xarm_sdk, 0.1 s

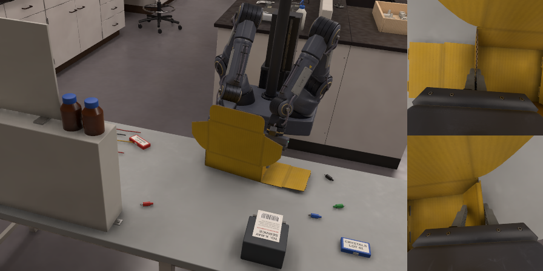R 523 -95 51, 50 -4 -86, -8 -100 -1, 38. L 515 110 34, 37 -3 -93, -8 -100 0, 2. Base. Camera 1730 268 893, -80 -28 -53, -36 93 5
right.set_servo_cartesian([522.7, -94.7, 51.1, -179.6, -30.3, -4.9])
right.set_gripper_position(292)
left.set_servo_cartesian([514.5, 110.3, 33.8, -180.0, -21.9, -4.5])
left.set_gripper_position(18)
base.move(0.0, 0.0, 0.0)

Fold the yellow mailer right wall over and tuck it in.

right.set_servo_cartesian([522.1, -98.2, 37.1, -179.8, -30.0, -4.8])
right.set_gripper_position(261)
left.set_servo_cartesian([514.4, 110.2, 32.3, -180.0, -21.9, -4.6])
left.set_gripper_position(0)
